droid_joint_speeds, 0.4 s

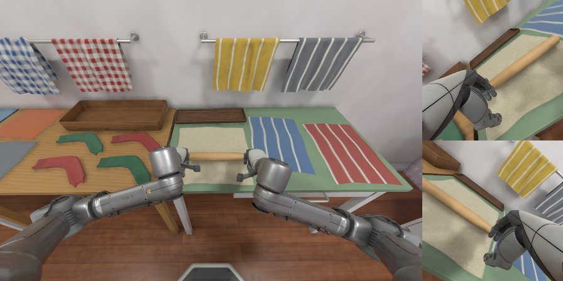R joints 22 41 -55 136 -3 -93 70, 510 -155 874, 17 0 -98, 98 -1 17, 37, tips 14 24 134, 25 77 135, 7 78 135, -11 79 131. L joints 31 36 -58 132 9 -100 73, 512 111 867, 2 1 -100, -100 0 -2, 39, tips 14 -23 134, 25 -78 135, 6 -79 135, -11 -78 131. Torso joints 726. Base. Head 0 46. Camera 135 0 1426, 70 0 -72, 0 -100 0

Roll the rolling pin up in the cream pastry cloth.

[0.05, -0.17, -0.04, -0.17, 0.12, -0.07, -0.01, 0.63, 0.000, 0.000, 0.000, 0.000, 0.000, 0.000, -0.002, 0.002, 0.000, 0.000, 0.000, 0.000, -0.06, -0.01, -0.05, -0.09, -0.09, 0.12, 0.00, 0.62, 0.000, 0.000, 0.000, 0.000, 0.000, 0.000, 0.000, 0.000, 0.000, 0.000, 0.000, 0.000, 0.000, 0.000, 0.000, 0.000, 0.00, 0.00]
